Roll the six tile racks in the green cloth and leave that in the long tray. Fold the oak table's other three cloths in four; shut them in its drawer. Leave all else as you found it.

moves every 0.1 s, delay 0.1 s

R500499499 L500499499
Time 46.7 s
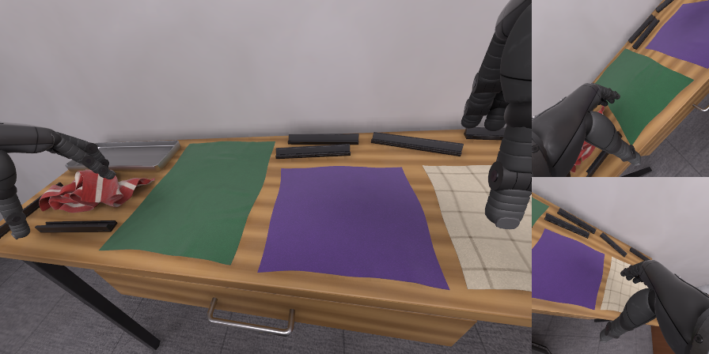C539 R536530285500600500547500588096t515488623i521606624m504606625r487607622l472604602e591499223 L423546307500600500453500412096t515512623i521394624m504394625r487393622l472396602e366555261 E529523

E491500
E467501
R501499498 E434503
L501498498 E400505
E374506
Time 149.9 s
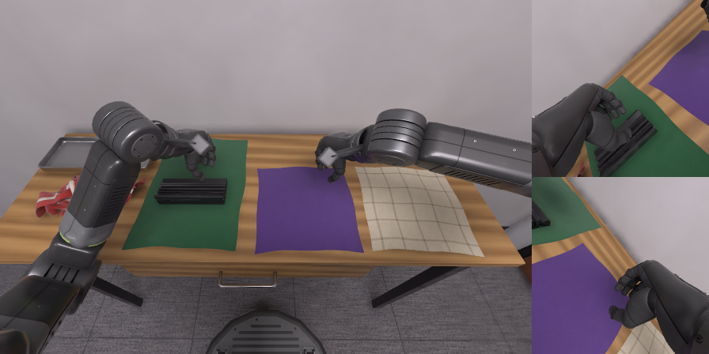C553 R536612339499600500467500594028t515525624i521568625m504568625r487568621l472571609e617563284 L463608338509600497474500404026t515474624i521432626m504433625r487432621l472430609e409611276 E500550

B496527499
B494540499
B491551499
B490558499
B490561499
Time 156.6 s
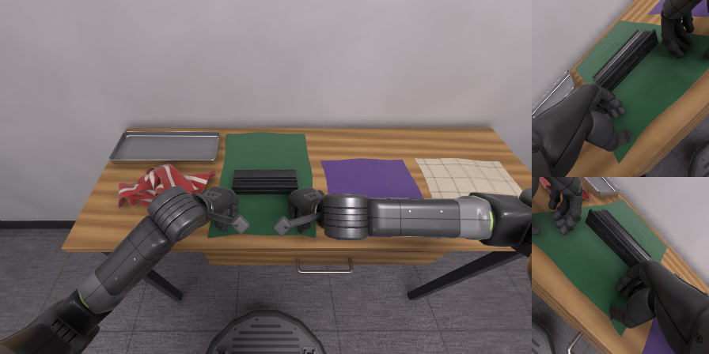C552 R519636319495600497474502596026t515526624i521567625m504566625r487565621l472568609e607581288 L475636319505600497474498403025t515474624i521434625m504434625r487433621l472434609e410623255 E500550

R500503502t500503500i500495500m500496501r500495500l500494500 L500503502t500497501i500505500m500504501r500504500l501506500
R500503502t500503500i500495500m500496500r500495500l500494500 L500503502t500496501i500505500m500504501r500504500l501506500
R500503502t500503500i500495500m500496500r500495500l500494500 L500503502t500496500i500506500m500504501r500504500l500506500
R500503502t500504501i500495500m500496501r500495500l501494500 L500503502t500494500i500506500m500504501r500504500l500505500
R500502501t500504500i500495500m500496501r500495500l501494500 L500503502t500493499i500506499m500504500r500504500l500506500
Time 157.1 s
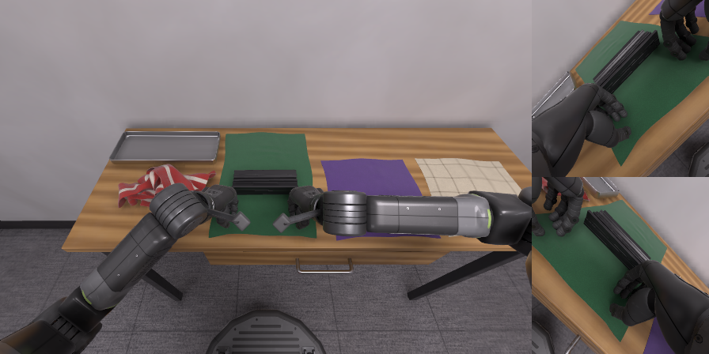C552 R519636321495600497474501596014t515531624i521560626m504560625r487557622l472558610e607581289 L476636321505600497474498403013t515468625i521441626m504440625r487440621l472443609e411623257 E500550

R500503501t500505500i500494500m500496501r500495500l500494500 L500503502i500507499m500505500r500504500l500506500
R500503502t500506500i500494500m500496501r500495500l500494500 L500503502t500495500i500506500r500505500l500506500
R500503502i500494500m500496500r500495500l500495500 Lt500496500i500505500m500504501r500505500
Rt500505500i500494499m500495500r500495500 L500503500t500496500i500506499m500504500r500505500
Rt500506500i500493499 L500503500t500495500i500506499m500504501r500505500
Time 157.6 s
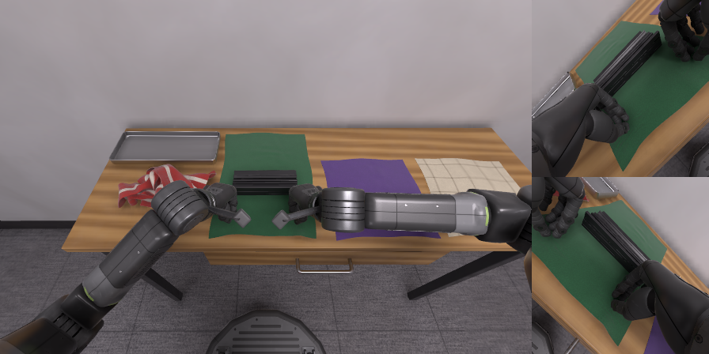C552 R519636322495600497474502596000t515538625i521552626m504553625r487549622l472550610e606581289 L476636322505600497474498403000t515461624i521449626m504448625r487447621l472451610e411622257 E500550

Rt500506500m500496501 Lt500495500m500504501r500505500
Rt500507499m500496500 Lt500494500m500504501r501505500
R501503500t500508499m500496500 Lt500492499m500499500
Rt501510497i499495498m500498499 Lt501491497i499504498m500502499
Rt502521492i498489496m500496498 Lt502480492i498510496m500505498
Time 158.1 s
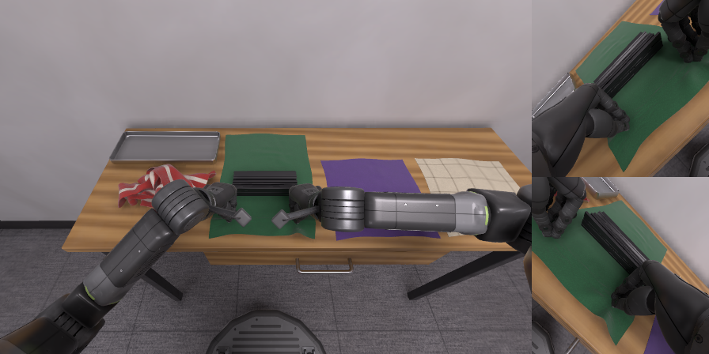C552 R519636322495600497474502596000t515540626i521548625m504549626r487547622l472549610e606581290 L476636322505600497474498404000t515460626i522451625m504450625r488453622l472451610e411622258 E500550

R501503500t503531486i498484493m501493496 Lt503471486i498515493m500508496
Rt504532485i498483492m501493496 Lt504469485i498516493m501508496
hold
Li499518492
hold
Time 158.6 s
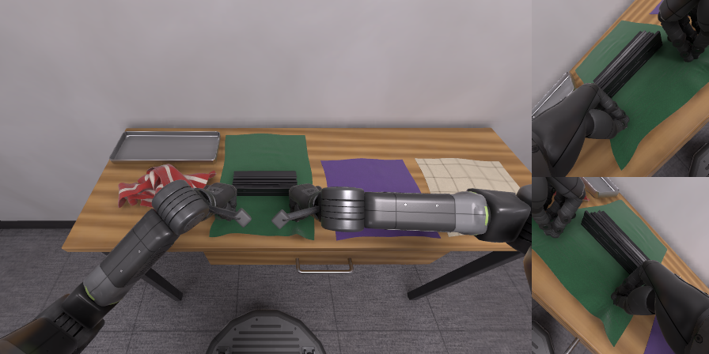C552 R519636322496600497474502596000t514544624i522548625m505548625r487547622l472549610e606581290 L476636322504600496474498404000t514456624i521451625m505452625r488453621l472451610e411622258 E500550

hold
R501500500 L500501500
R501497500 L500498501
R500494501t505528486 L500495501
R500492502 L500492501
R500491501 L500491501
R500491501i497483492 L500491501
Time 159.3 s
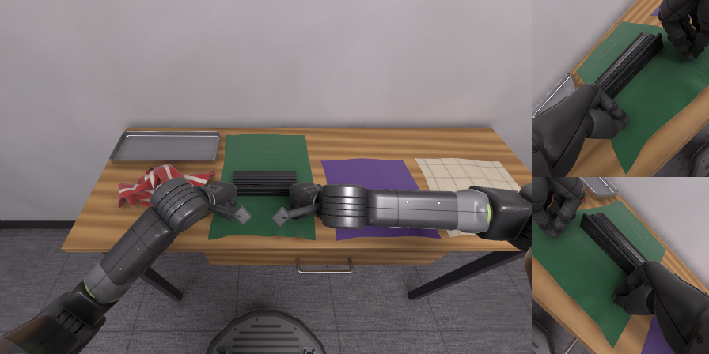C552 R519634322496600496474503596000t514545624i522548625m505548625r487547622l472549610e606580289 L476634322504600496474497403000t514456624i521451625m505452625r488453621l472451610e412622259 E500550

R500493501t501499500i499501500m499502500r500504500l500501500 L500493501
Ri499502500l500504500 Lt502491497i500503498m499500499r500496500l500496500
hold
Rt503516494i499491497m501497499 Lm499501499
Rt502515495i499491497 Lt502488495i499507497
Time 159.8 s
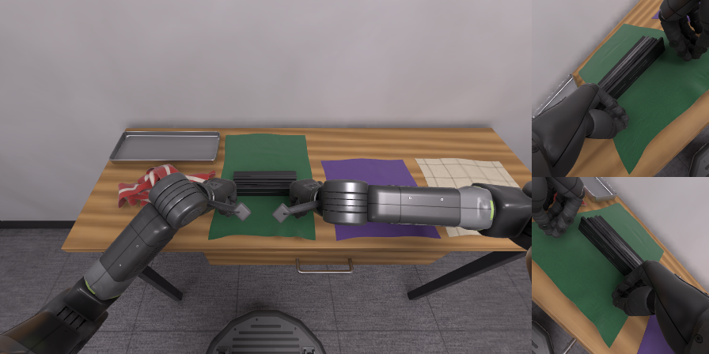C552 R519632322496600496474503596000t514543625i521552626m504550625r487551622l472553610e606579290 L476633323504600496474497403000t514456624i522449625m504450625r488450621l472447609e412622260 E500550

Rt501505498i500496498m500499499 Lt501495498i499504499m500501500
Rt501500500i500499500m499500500 Lt501498499i500502500m499500500
Rt501500499 Lm499500500
Rt501502499 Lt500498499m500499500
Rm501500500 Lt500498499m501500500
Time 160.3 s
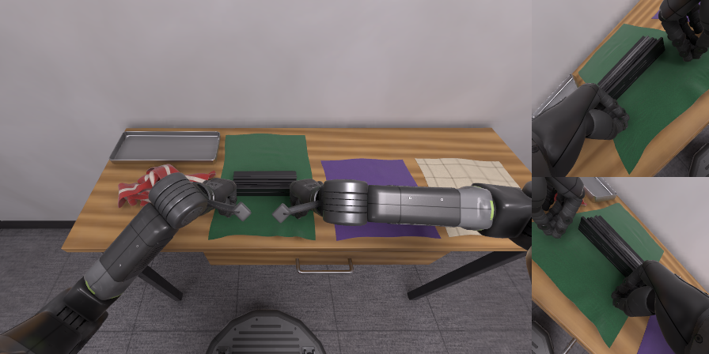C552 R519632322496600496474502596000t514542624i521551626m503550625r487551622l472553610e606579290 L476633323504600496474497403000t514457624i522448626m503450625r488449621l472447610e412622260 E500550

Rt501503499
hold
Rt501504499i500499499m500499499 Lt501497499m500501500
hold
hold
Rt501503499i500501500
hold
Rt501503499
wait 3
Ri501502500
hold
Rt500503499
hold
Rt500502499
hold
hold
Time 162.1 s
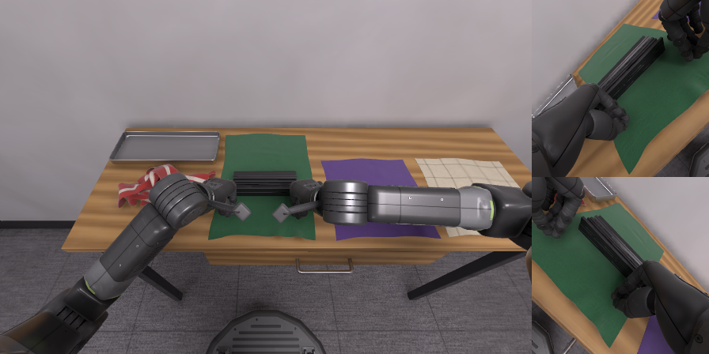C552 R519632322496600496474502596000t514541624i522549625m504550625r487551622l472553610e606579290 L476633323504600496474497403000t514457624i522449626m504450625r488449621l472447610e412622260 E500550

Rt501504498
hold
Ri500501500
hold
hold
Ri500502500
hold
Rt500504499
Ri501502500
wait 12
Ri500503500
hold
hold
hold
hold
hold
hold
hold
hold
B492501500
B477502499
B462503498
Rt500503498 B454504498
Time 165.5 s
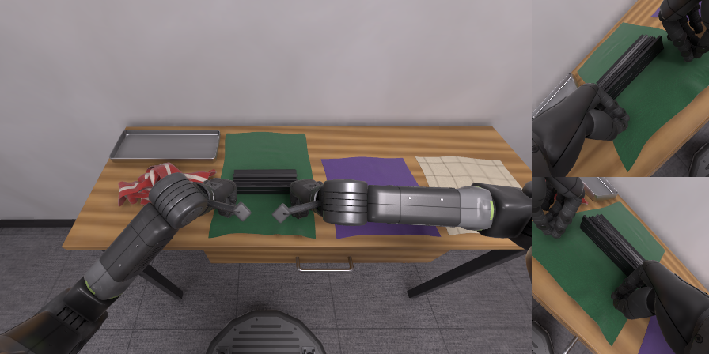C553 R519633321496600495474503596000t513541624i522549625m504550625r487551622l472553610e606579284 L476633321504600495474496404000t514457624i522449626m504450625r488449621l472447610e412622255 E500550

B455504498
Rt500503499 B466503498
B483501499
hold
hold
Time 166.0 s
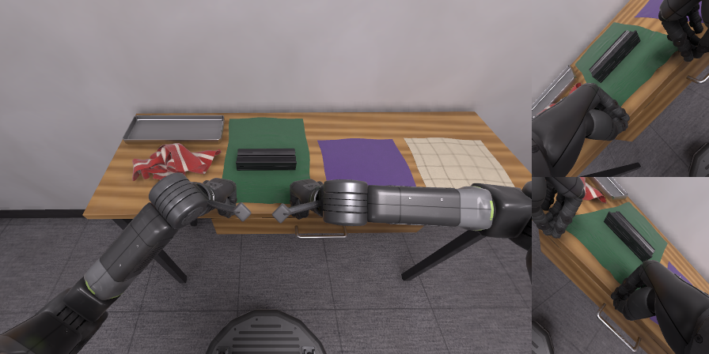C552 R519632324496600497474502597000t513541623i522549625m504550625r487551622l472553610e607579293 L476632324505600497474498403000t514457624i522449626m504450625r488449621l472447610e413622263 E500550

hold
hold
hold
hold
hold
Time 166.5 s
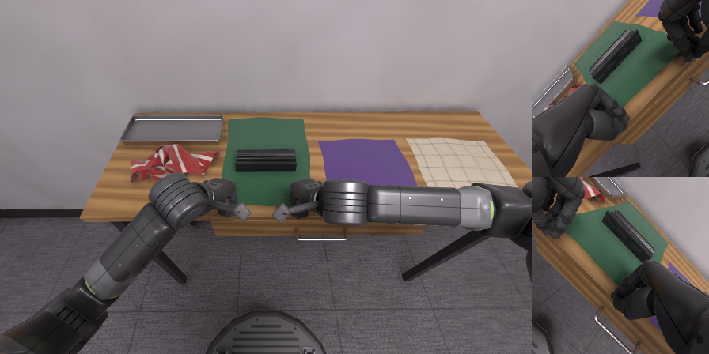C552 R519632322496600496474502596000t513541623i522549625m504550625r487551622l472553610e606579290 L476633323504600496474497403000t514457624i522449626m504450625r488449621l472447610e412622260 E500550

hold
hold
hold
hold
hold
hold
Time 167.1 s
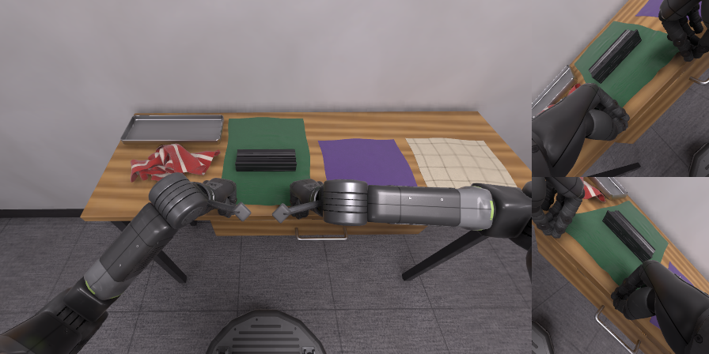C552 R519632322496600496474502596000t513541623i522549625m504550625r487551622l472553610e606579290 L476633323504600496474497403000t514457624i522449626m504450625r488449621l472447610e412622260 E500550

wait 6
Rt500488500i500502500
Rt500482501i500501500
Rt498475502i500501500
Rt496471501
Rt496474499
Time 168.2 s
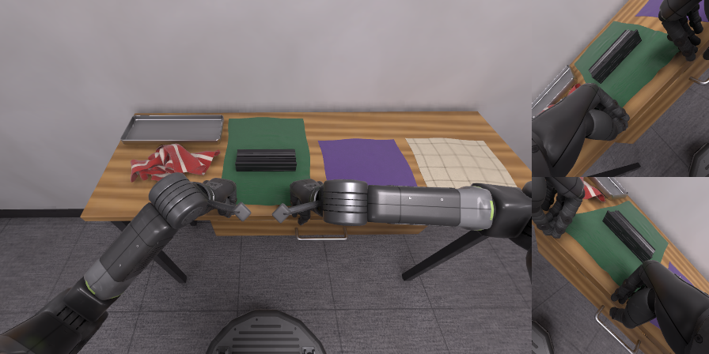C552 R519632322496600496474502596018t511515625i521546624m504549625r487551622l472553610e606579290 L476633323504600496474497403000t514457624i522449626m504450625r488449621l472447610e412622260 E500550

Rt497480498i500503501
Rt498486498
Rt498489498
Rt499492498
Rt499492497 Li499502499
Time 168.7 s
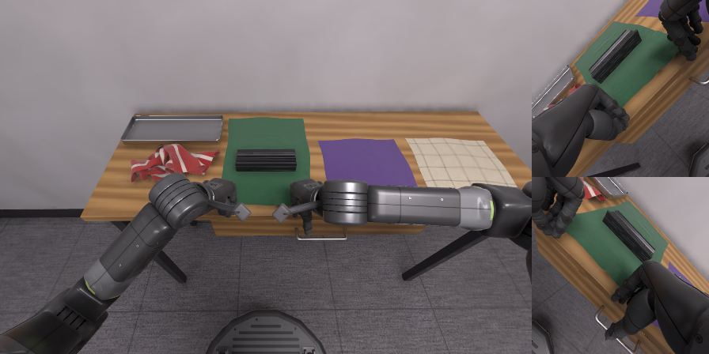C552 R519632322496600496474503596043t507489622i521546624m504549625r487551622l472553610e606579290 L476633323504600496474497403000t514457624i522449626m504450625r488449621l472447610e412622260 E500550

Rt499491497i500502501
Rt499492497
Lt501496499
Lt501498499i500503499
Lt500511500
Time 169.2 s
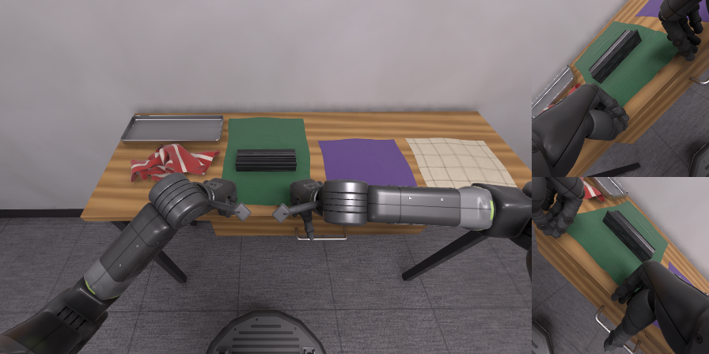C552 R519632322496600496474502596054t506480619i521548625m504549625r487551622l472553610e606579290 L476633323504600496474497403000t514457624i521448626m504450625r488449621l472447610e412622260 E500550

Lt499517502
Lt497527503i499503499
Lt496528502
Lt496528499
Lt496527496
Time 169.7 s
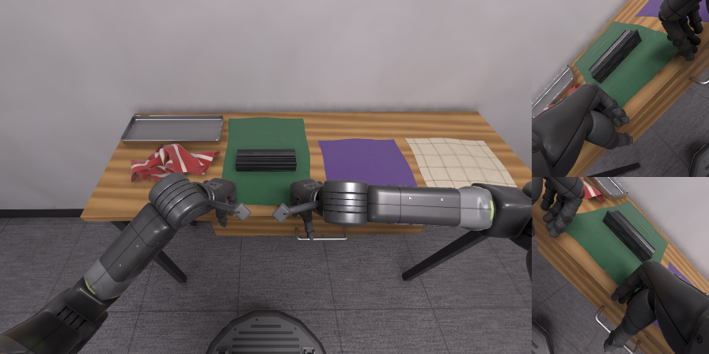C552 R519632322496600496474502596054t506479619i521548625m504549625r487551622l472553610e606579290 L476633323504600496474497403026t510493627i521452625m504451625r488449621l472447610e412622260 E500550

Lt497523494
Lt498519494
Lt498512495
hold
hold
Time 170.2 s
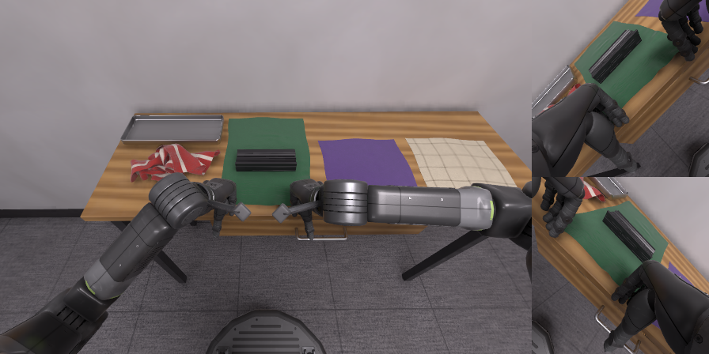C552 R519632322496600496474503596054t506479619i521548625m504549625r487551622l472553610e606579290 L476633323504600496474497403054t506520619i521452625m504451625r488449621l472447610e412622260 E500550

R501499505502501500500 L499499504502499500500
R502499511504502500500 L499499510505498500500t500499501
R503500517507503501500 L498500517507497499500
R504500521509503501500 L498500520509496499500t501500500
R504500521509503501500 L498500520509496499500t500501500
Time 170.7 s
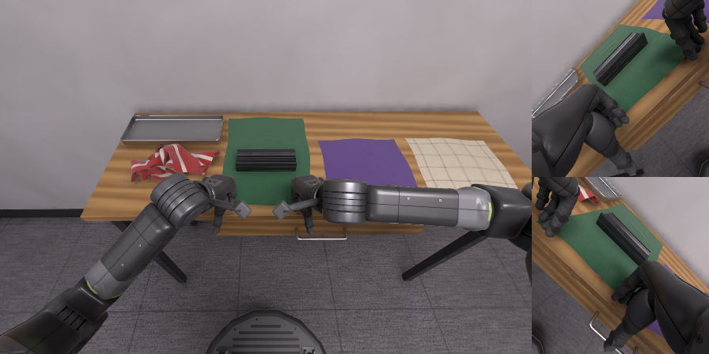C552 R520633327495600503477496597054t506479619i521548625m504549625r487551622l472553610e606580290 L476633327505600502477504403053t506520619i521452625m504451625r488449621l472447610e412622260 E500550

R503500518508502501500 L499500517509497499500
R501502514507501501500 L499501514507498499500
R500503511507501501500 L499502511507499499500
R500504509506500501500 L499504509506500499500
R500505507505500501500 L499506506505500499500
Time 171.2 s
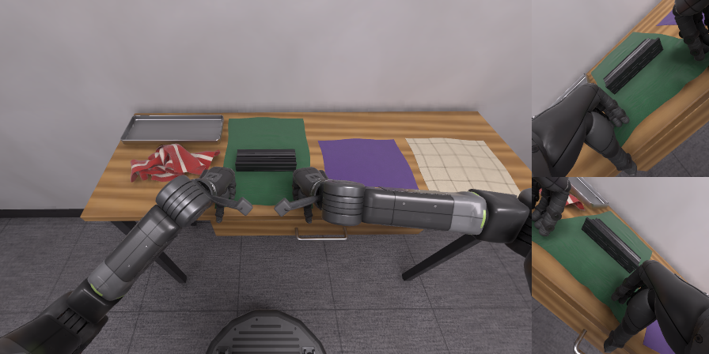C552 R521634335494599515479484596054t506479619i521548625m504549625r487551622l472553610e607582288 L475633335506599515481516403054t506521619i521452625m504451625r488449621l472447610e412622259 E500550

R500505504504500501500 L499505504503500499500
R500504502 L500504502502500499500
R500502501
hold
hold
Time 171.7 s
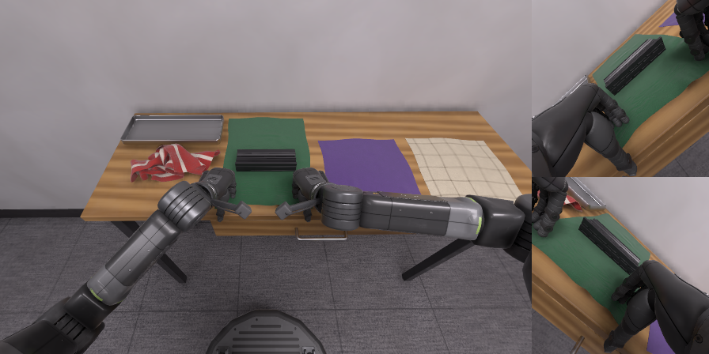C552 R521636337493598519479479596054t506479619i521548625m504549625r487551622l472553610e607584287 L475636337507598519481520404054t506521619i521452625m504451625r488449621l472447610e412623256 E500550

hold
L500500499
R500501500
L500501500
R500502499 L500501500
L500502500
R499501499
R500501500 L500502499
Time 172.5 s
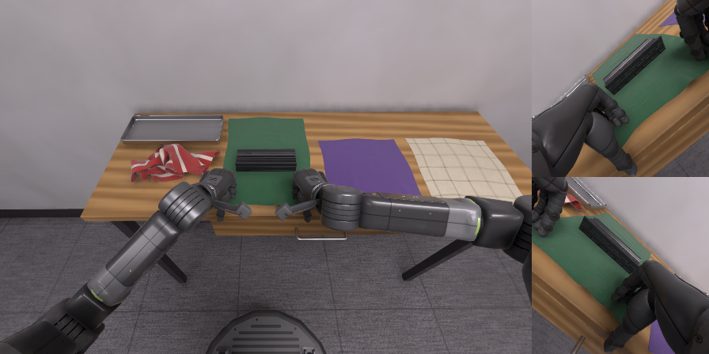C552 R521636337492598519479479596054t506479619i521548625m504549624r487551622l472553610e607585287 L475636337507598520481521404054t506521619i521452625m504451625r488449621l472447610e412623256 E500550

R500501500
R500501499501500500500 L499501498501500500500
R500501497503500501500 L499501497503499499500
R500501494505501501500 L499502494505499499500
R500501491507501502500 L500502491507499498500
R500502490508501502500 L500502489508499498500
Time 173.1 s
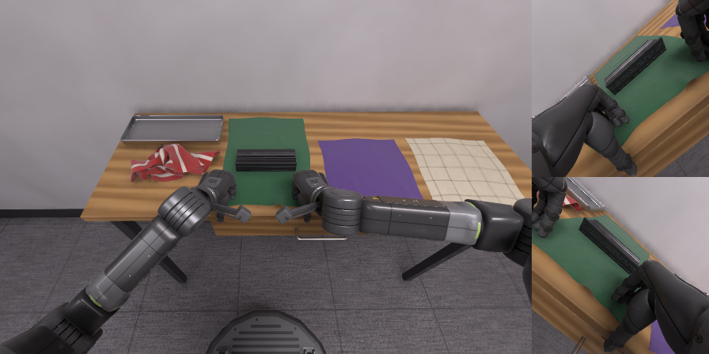C552 R521637337492597523480476595054t506480619i521548625m504549624r487551622l472553610e607586286 L475636337508597523482524405054t506521618i521452625m504451625r488449621l472447610e411624253 E500550

R500502489509501502500 L499501489509499498500
R500502489509501502500m500499500 L499502489510499498500
R500502489510501502500 L499502490510499498500
R501502490510501503500 L500501490510499498500
R501502490510501503500 L500501490510498498500
